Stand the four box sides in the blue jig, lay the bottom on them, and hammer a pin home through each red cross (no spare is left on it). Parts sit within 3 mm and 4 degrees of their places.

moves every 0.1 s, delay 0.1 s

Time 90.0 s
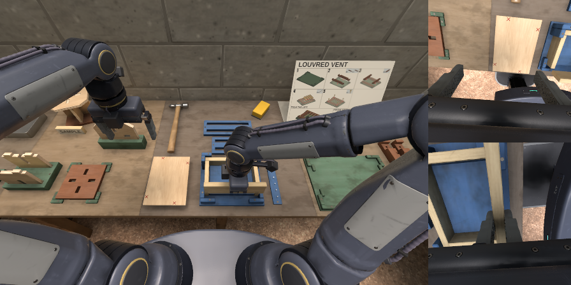C553 R515649312503600499499500400014e564539287 L441608334500600500600500499110e420535259 E500553

R500519500
R500517501
R499514501
R499512500
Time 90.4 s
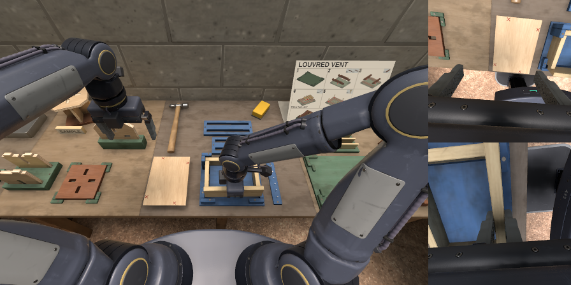C553 R515658313506600500499500400014e560541293 L441608333500600500600500500110e420535259 E500553

R499511499500500501500
R500512498500500503500
R502511499500500504500
R502509499500500504518
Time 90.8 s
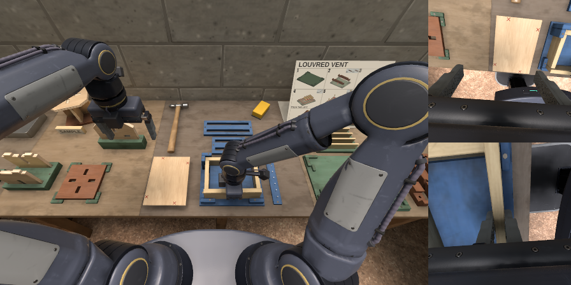C553 R515663313503600500499500400014e559543296 L441608333500600500600500500110e420535259 E500553

R502505499
hold
R500500499
hold
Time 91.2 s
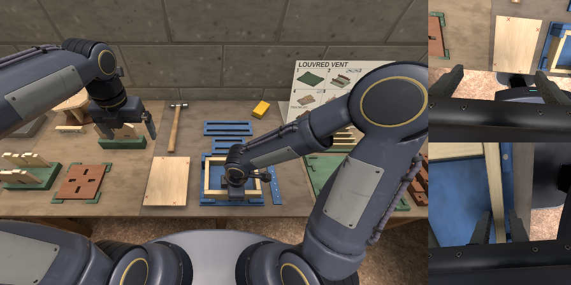C553 R515665313500600500499500400032e559544297 L441608333500600500600500500110e420535259 E500553

hold
hold
R501492499 L500502499500503500470
R501483499 L499504498500506500500
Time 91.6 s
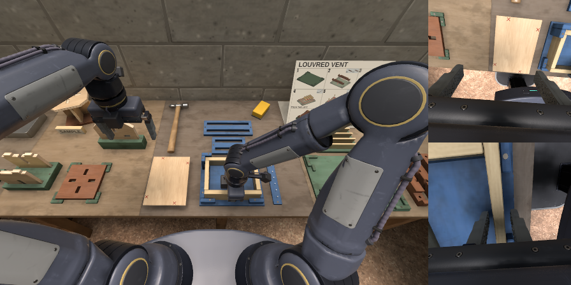C553 R515664313500600500499500400032e560543296 L441608333500600500600500498110e420535259 E500553

R500469499 L498508497500511500500
R496461501500500500540 L498511497500515500500
R483465507500500500540 L497514497500518500500
R468477513500500500540 L497514498500519500500
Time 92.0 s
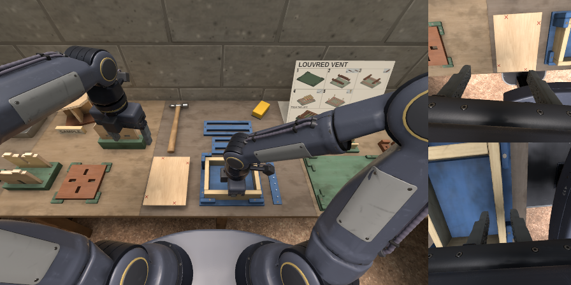C553 R512650314500600500499500400032e564540288 L439613333500600500598500478080e420535260 E500553

R457490517500500500540 L496514498500519500500
R454497519500500500540 L496514497500518500500
R452501520500500500540 L497514497501518500500
R453502519500500500540 L497514497501519500500
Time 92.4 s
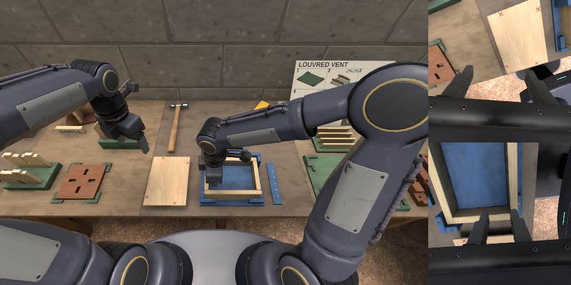C553 R493648322501600500499500400032e552544298 L438619332500600500588500453080e420535260 E500553

R458508517500500501540 L497514497500519500500
R465515514500500501540 L498514497500518500500
R478518509501500501527 L498514497500518500500
R492516503 L497513497500518500500
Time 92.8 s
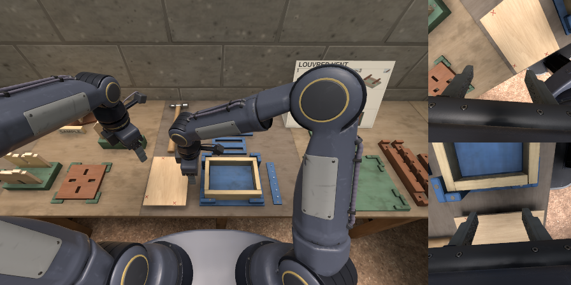C553 R479653328500600499499499400072e540550307 L437625331500600500572499431080e420535261 E500553

R500509500 L497513496500519500500
R502503499500500500500 L498513497501519500500
L498514497500519500500
L497514498500518501500
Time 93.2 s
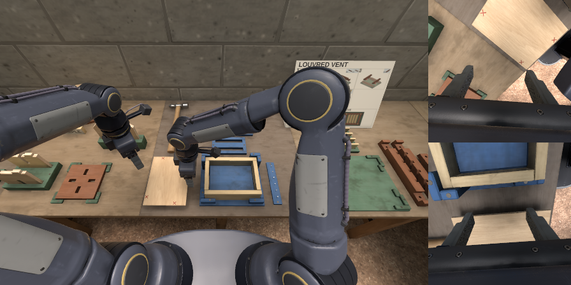C553 R478656329500600500499500400080e539551308 L435631330501600500550499414080e420536263 E500553

L497514497500518501500
L498514497501519500500
L498513498501519500500
L498514497500518500500
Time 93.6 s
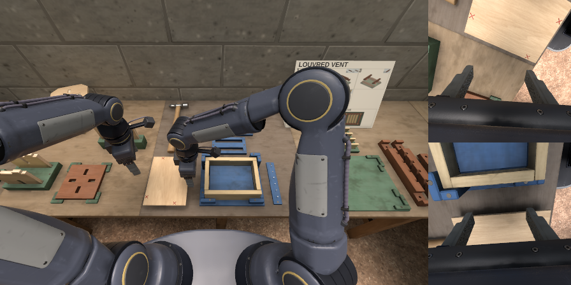C553 R479656329500600500499500400080e539551308 L434637330500600500525500403080e419536265 E500553

L499514498500518500500
L499516498500518500500
L498525498500513500500
L498534497500507500500
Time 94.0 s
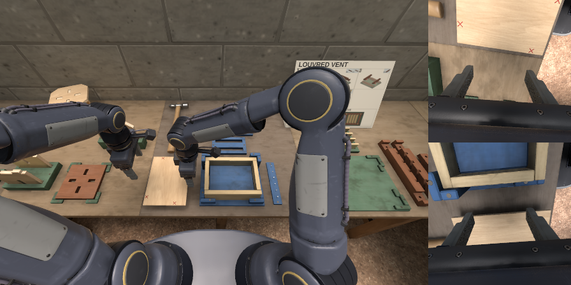C553 R479656329500600500499500400080e539551308 L433646329500600500501500400080e419537271 E500553

L499531498
L500522499
L501511499
L501503499
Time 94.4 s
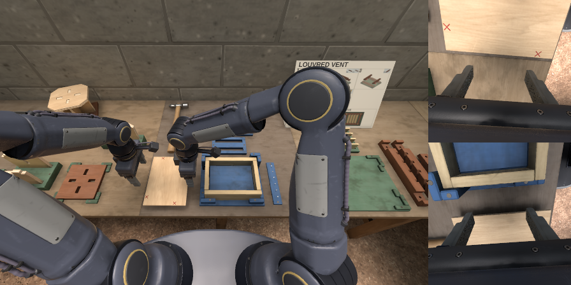C553 R479656328500600500499500400080e539551308 L433656329500600500499500400080e418539278 E500553

hold
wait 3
L501498498
hold
hold
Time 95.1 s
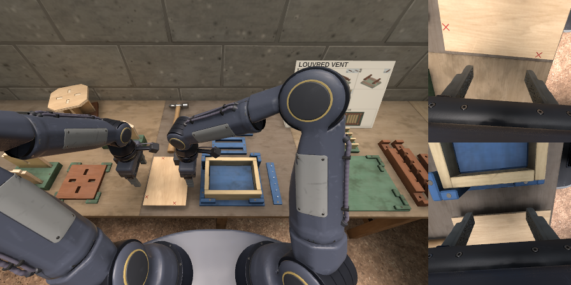C553 R479656329500600500499500400080e539551308 L433656329500600500499500400080e418539277 E500553

hold
R500506499 L501506500
R499513499 L502513500
R498521499 L502521500
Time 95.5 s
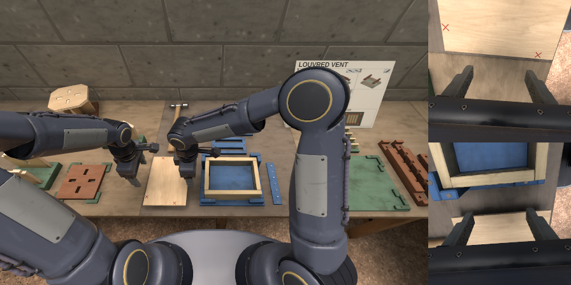C553 R478658329500600500499500400080e537553309 L433657329500600500499500400080e418540280 E500553

R498524499 L502524500
R498520499 L503521499
R497512500 L504513499
R496505499 L505505499
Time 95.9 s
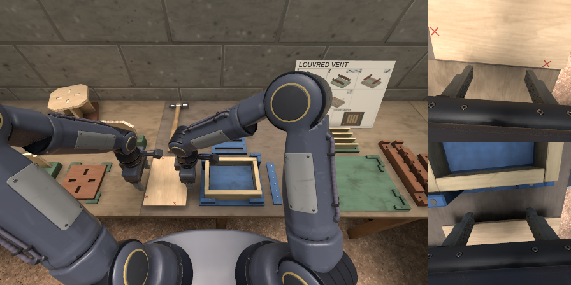C553 R477666328500600500499500400080e533556311 L434667329500600499500499400080e419543288 E500553

R496501499 L505500499
R495500499 L506499499
R494499499 L508500499
R493499499
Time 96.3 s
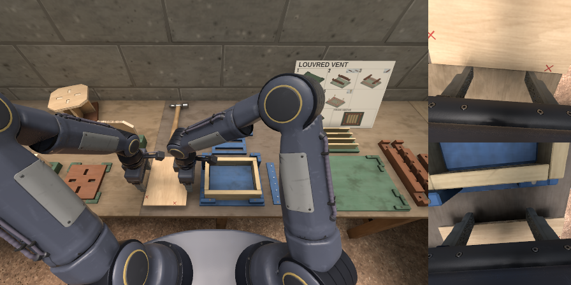C553 R476667329502600500499500400080e532557312 L434667329499600500499500400080e420543289 E500553

hold
hold
R493492499 L508491499
R493483499 L508482499
